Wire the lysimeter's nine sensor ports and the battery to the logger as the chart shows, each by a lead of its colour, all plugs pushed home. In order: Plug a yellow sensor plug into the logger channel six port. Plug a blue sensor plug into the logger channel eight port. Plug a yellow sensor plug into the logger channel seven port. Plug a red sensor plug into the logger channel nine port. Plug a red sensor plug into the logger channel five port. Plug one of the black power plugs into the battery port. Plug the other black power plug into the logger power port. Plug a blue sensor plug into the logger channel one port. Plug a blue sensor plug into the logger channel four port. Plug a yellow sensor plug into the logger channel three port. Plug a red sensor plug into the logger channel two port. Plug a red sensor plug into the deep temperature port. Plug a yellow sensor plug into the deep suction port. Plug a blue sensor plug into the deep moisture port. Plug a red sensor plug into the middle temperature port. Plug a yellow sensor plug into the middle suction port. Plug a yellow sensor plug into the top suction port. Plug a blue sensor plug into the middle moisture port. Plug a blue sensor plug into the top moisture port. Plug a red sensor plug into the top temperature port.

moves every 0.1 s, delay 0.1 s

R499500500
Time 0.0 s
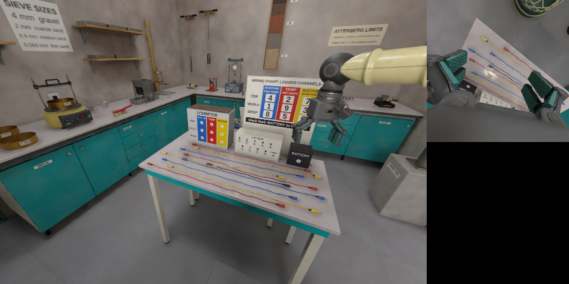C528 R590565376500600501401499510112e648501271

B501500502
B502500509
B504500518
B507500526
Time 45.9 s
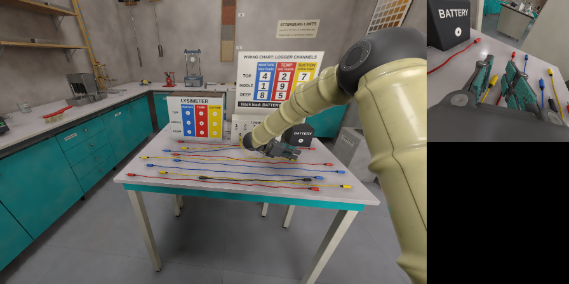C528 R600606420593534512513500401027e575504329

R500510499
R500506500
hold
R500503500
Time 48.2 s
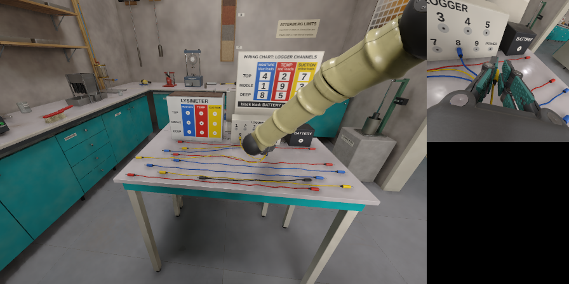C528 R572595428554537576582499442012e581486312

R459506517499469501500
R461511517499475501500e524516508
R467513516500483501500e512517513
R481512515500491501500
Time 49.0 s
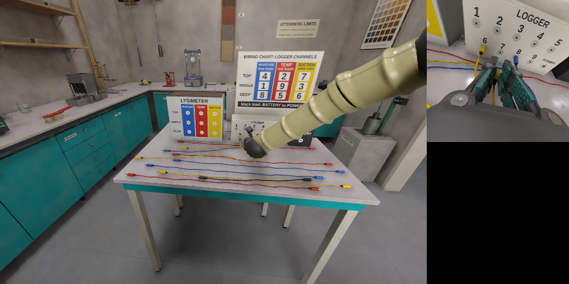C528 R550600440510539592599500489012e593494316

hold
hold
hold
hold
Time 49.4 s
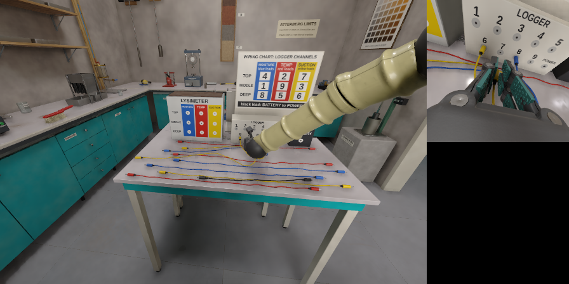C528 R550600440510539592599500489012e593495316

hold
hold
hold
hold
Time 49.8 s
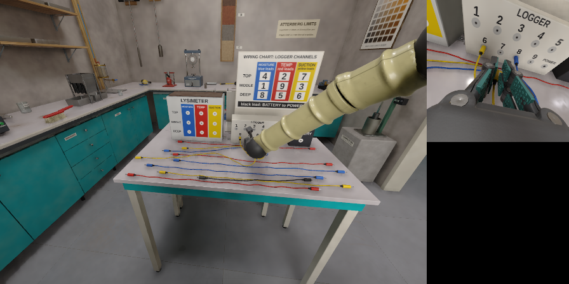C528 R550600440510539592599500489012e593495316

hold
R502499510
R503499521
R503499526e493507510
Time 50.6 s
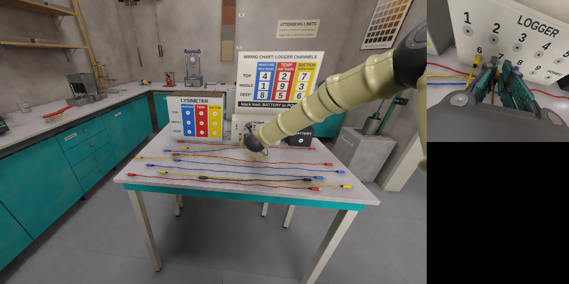C528 R552600452510539592599500489012e590498321

R500499507
R500499505
R501500504
R500500503501500500500
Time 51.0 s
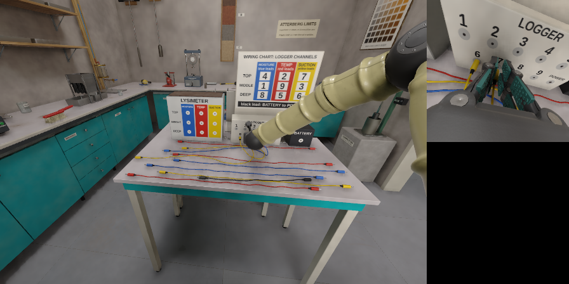C528 R552600455511539591599500488012e589499322

R500500502
hold
hold
R500500505501500500500
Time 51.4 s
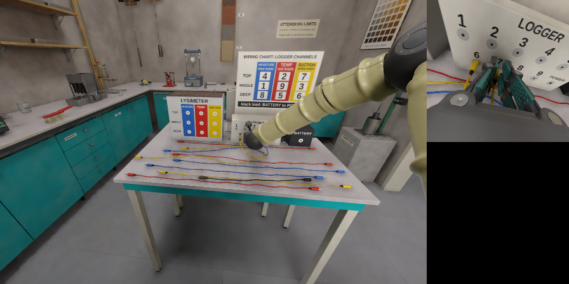C528 R552600456511539592599500488012e589500322

R501500510
R501500513502500500500
R502500513504500500500
R502500512
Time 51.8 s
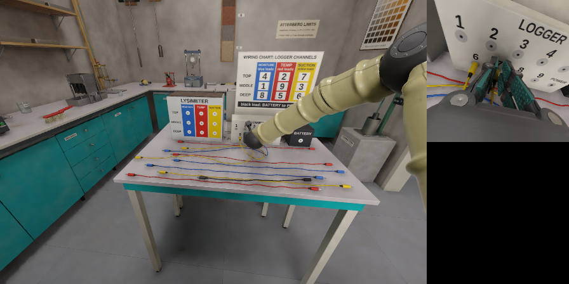C528 R552600458511538592599500488012e589501324

R501500508503500500500
R500499503502500500500
R499498499501500500500e498497499
R499498498500500500500
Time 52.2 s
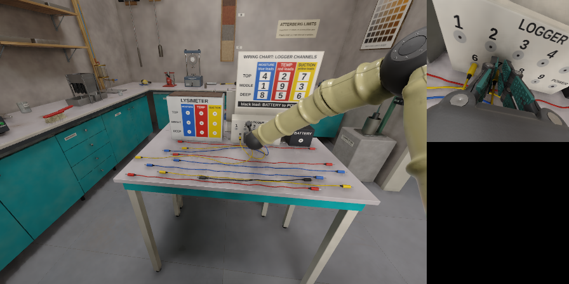C528 R553600458511537592599500488012e590502324

hold
hold
R500499500500500500500
hold
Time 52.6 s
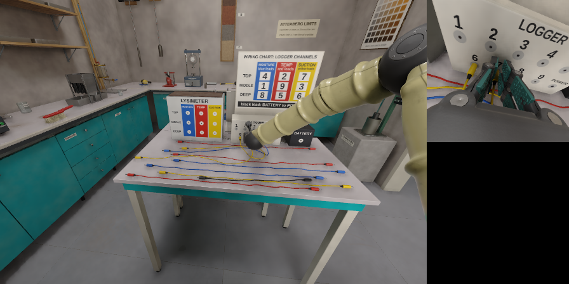C528 R553600458511537592599500488012e589502324

hold
hold
R500499499500500500511
hold
hold
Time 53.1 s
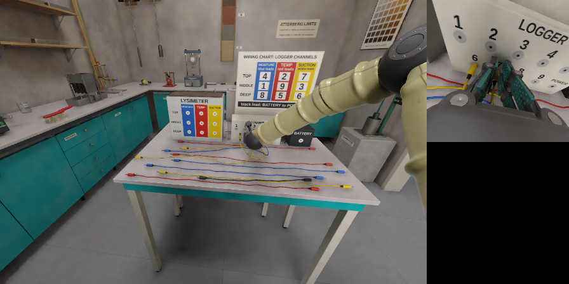C528 R553600458511537592599500488015e589502324

hold
hold
R498489490500501500500
R498476478501503500500
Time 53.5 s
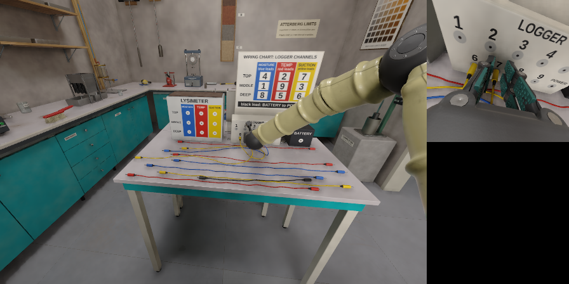C528 R553600458511537592599500488023e589501324

R514473469501509499503e493471476
R536484466500517499506e490473477
R552494469500523500500e489480483
R559498471500526500504e489487489
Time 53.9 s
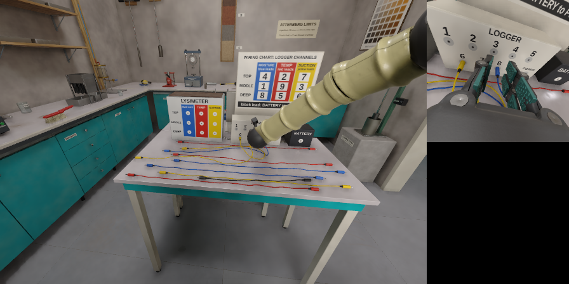C528 R562591445527536589596500471029e588491315

R561498472500529499500e488491494
R562500472500531499503e488496499
R562500472500532499500e490500503
R562500471501533499503e494503505
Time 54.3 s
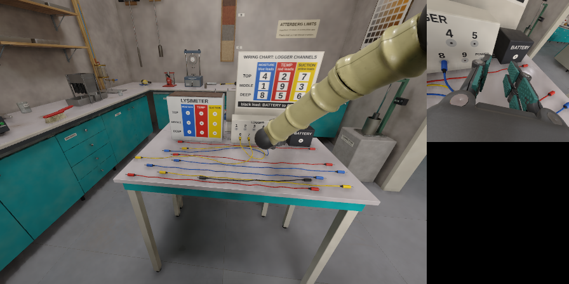C528 R589591433561536571576500435036e584487311

R561499471501532498500
R561500471500530498500
R560503472500528499500
R558508472500526500500
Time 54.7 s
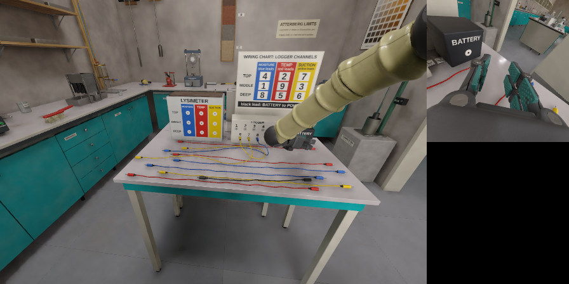C528 R615591420586535538541500409039e585488313

R550514475500520499500
R539518480500514499500
R525517487500508499500
R513514495
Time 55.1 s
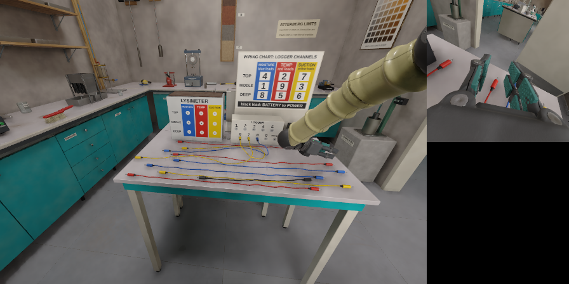C528 R635597410593535515516500401039e592494315

R505508499
R502503500
hold
hold
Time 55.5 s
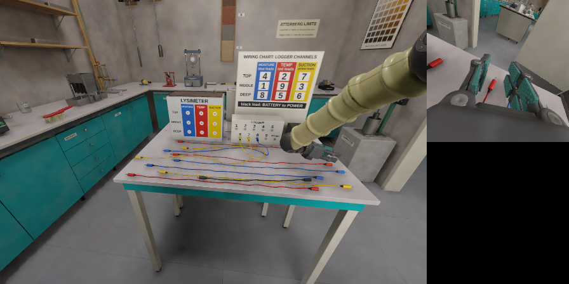C528 R637601410593534514515500401039e594496317

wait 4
R499499500
hold
hold
hold
R499510500500501500487
R499519500500502500500e495511512
R499521501500502500500
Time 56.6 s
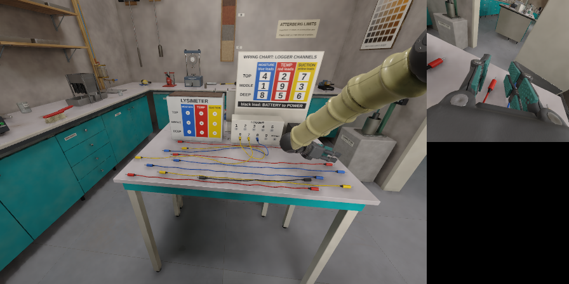C528 R637602410593534513514500401039e594497318

R499516500500502500500
R499510499
R500506500
hold
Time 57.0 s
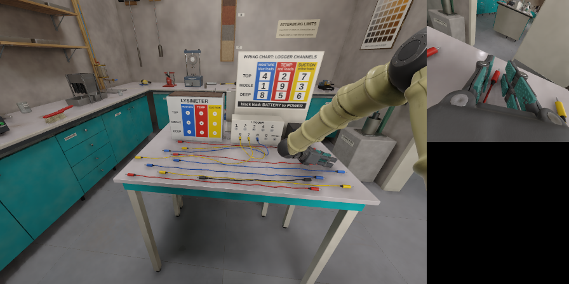C528 R637609410593534510511500401026e592501323

hold
R500502500500500500474
hold
hold
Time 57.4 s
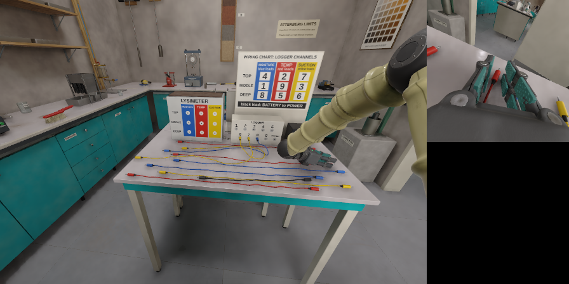C528 R637609410594534511511500401026e592502323

hold
hold
hold
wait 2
R499484497500498501500
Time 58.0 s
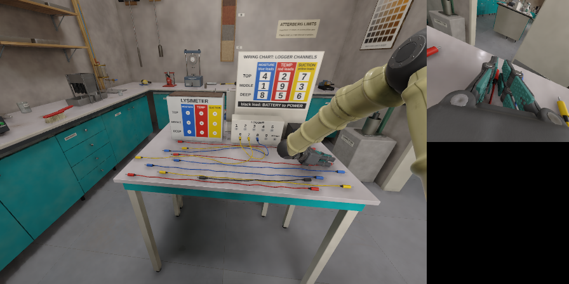C528 R637610410594534511511500401012e592502323

R495468497499494501500
R479460502500484501500
R461467510500474500500
R453481516500469499500
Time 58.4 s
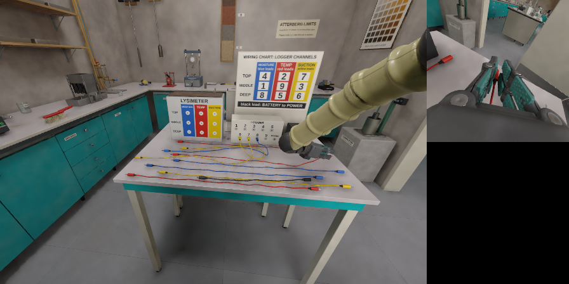C528 R631597411590535527528500404012e592493315

R451494519500467500500
R451500519500466501500
R451501518500466501500e515492485
R450500518500465500500e522497486
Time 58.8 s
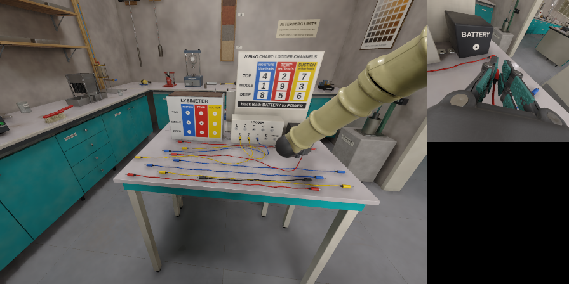C528 R609594419568534565570500428012e593485305

R449501519500465500500e531504489
R447505521500466501500e536513494
R446509523500467501500e536520502
R453513523500475500500e525522512
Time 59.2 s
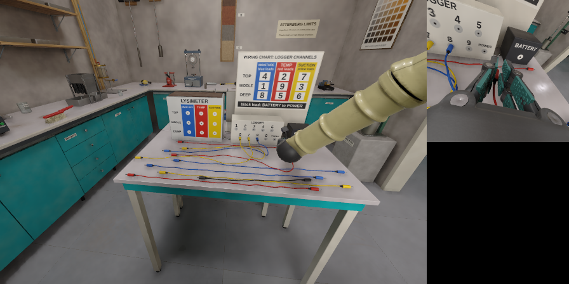C528 R587595427529534590595500469012e603486302

R463515521500485500500e512521518
R479512517501493501500e505517516
R494509512501497501500
R501504506
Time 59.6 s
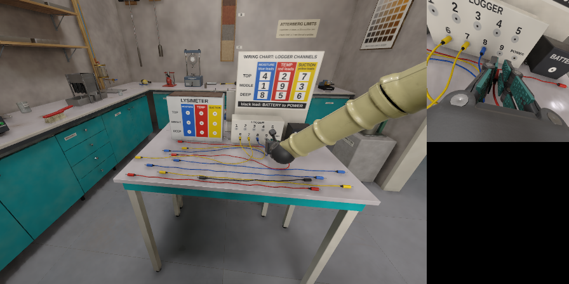C528 R574600435511533594599500488012e608493307

R502502502
hold
hold
hold
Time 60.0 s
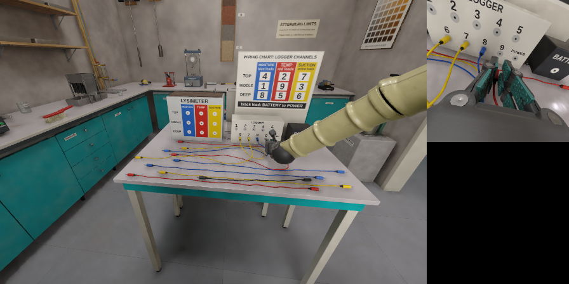C528 R575601436510533594599500489012e609495309

hold
hold
hold
R501499511
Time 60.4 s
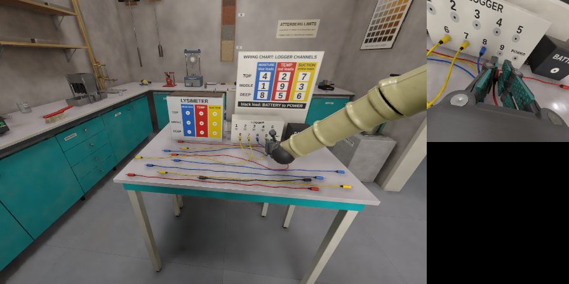C528 R575601436510533594599500489012e609495309

R503499522
R504499527
R503498524e491505511
R502498518e491504509
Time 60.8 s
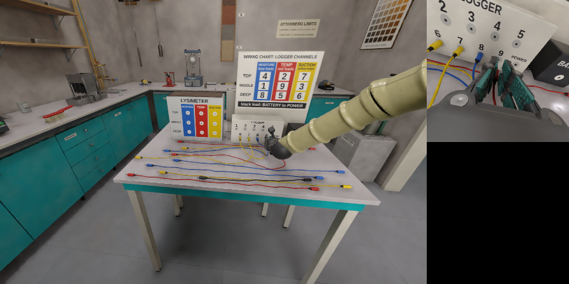C528 R576600445510533594599501489012e608498312

R500499513e495504506
R501500509e497503504
R501499507e498502503
R500499505e499502503
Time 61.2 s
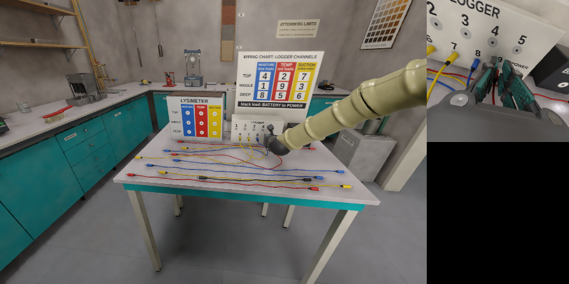C528 R577600451510533594599500489012e605499315

R500500504e499502502
Re500502502
R499500502
hold
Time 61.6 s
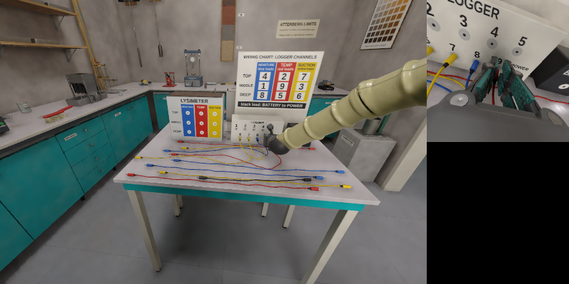C528 R577600452510534594599500489012e604500316

hold
R500500506
R501500511501500500500
R501500513502500499500
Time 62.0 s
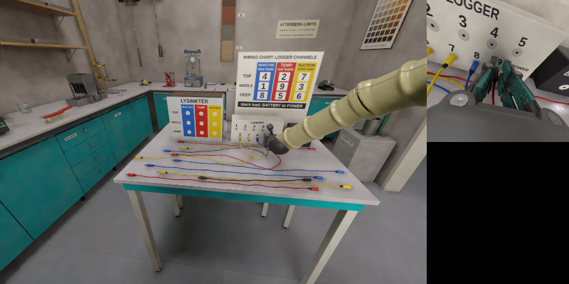C528 R577600453511534594599500489012e604500317

R501500514503500499500
hold
hold
R500499505501500500500
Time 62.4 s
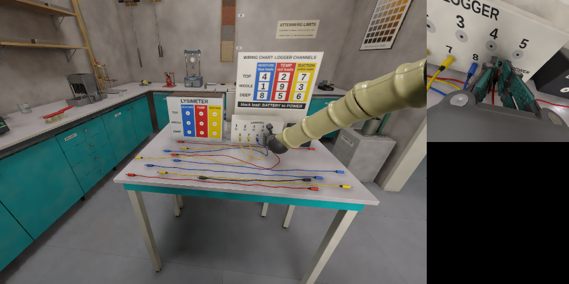C528 R577601455511533594599500489012e604502318

R499499500500500500500
R499499499
hold
hold
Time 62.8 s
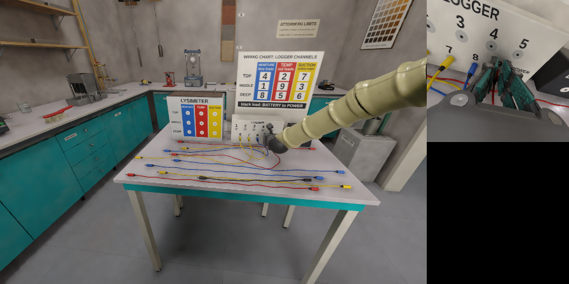C528 R577600454511534594599500488012e604501317

R499499500500499500511
hold
hold
hold
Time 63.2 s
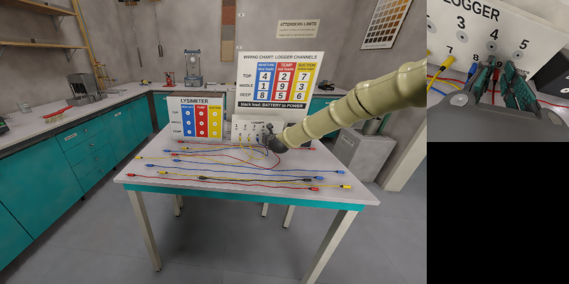C528 R577600455510534594599500489023e604501317

R499493494500501500500
R498480484500504500500
R507475479500511500500e474471484
R524480481500522500503e456471491
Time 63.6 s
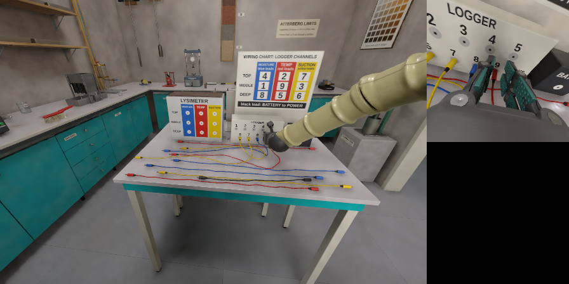C528 R577595450514533593599500485023e603497314

R538490489500530500504e446481502
R545496496500534500500
R545498499500534499500
R542499499500534499500
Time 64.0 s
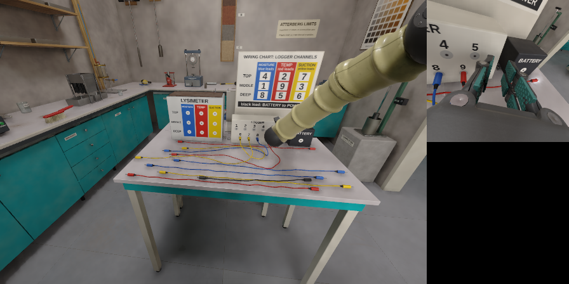C528 R594591446551534579584501445027e584489314

R541499499500534500504
R541500499500534500500
R543502499500534499500
R544507500500534499500
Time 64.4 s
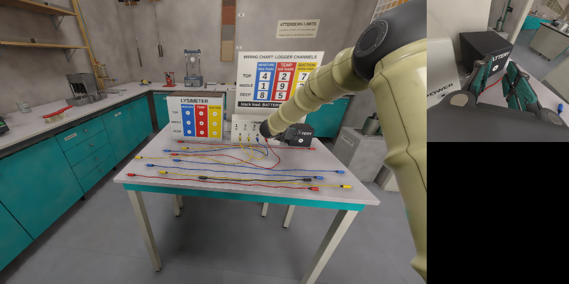C528 R612591446582534546548501412031e575496323

R542512500500530500500
R538517500500523500500
R529516499500515499500
R517513499
